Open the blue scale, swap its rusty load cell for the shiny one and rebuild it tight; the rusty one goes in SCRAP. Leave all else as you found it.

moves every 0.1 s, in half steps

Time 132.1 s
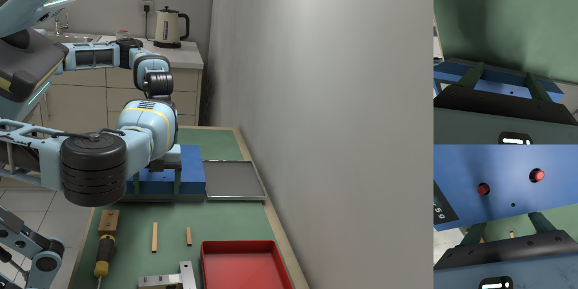C526 R472636450500600500599500512090e458575374 L464636510500600500599500513090e428576578

hold
R498500506 L500500494
R497500512 L501500488
R497500516 L501500484
R497500518 L503500482
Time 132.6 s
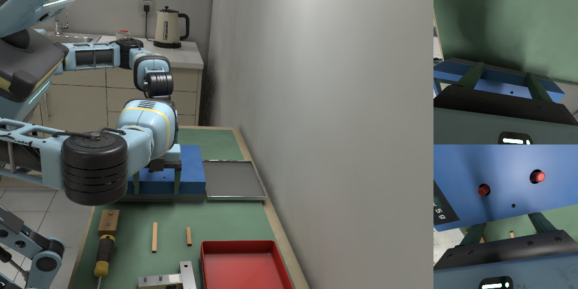C526 R472636451500600499599500513090e458575375 L464636510500600501599500513090e428576578

R497500516 L501500482498500500500
L501500484
R497496516 L501496484
R497492514 L501492484
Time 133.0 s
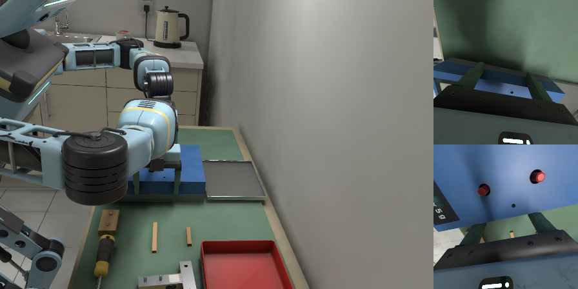C526 R472636451500600499599500513090e458575375 L464636510500600502599500513090e428576577

R497488514 L501488484
R497488514 L501488484
R497490514 L501490484
hold
